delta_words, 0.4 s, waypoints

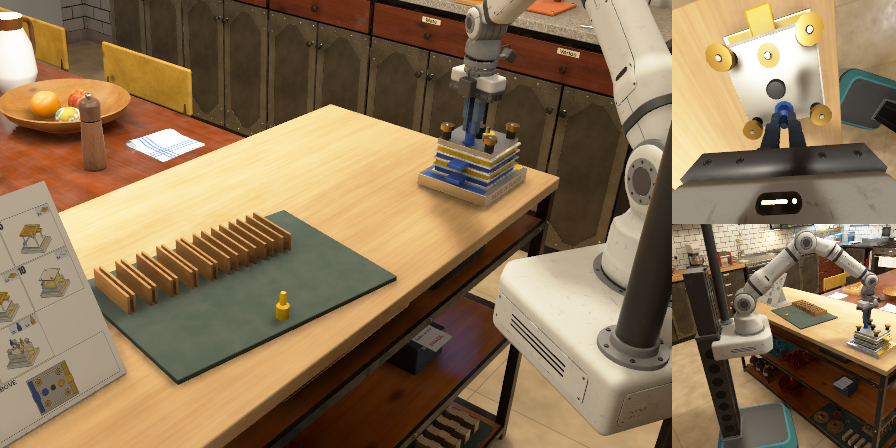R 325 627 1623, 0 100 1, 68 0 -73, 11. Base. Camera 775, 3 48 88, 100 -5 0

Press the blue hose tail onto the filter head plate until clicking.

R down 11 close 11
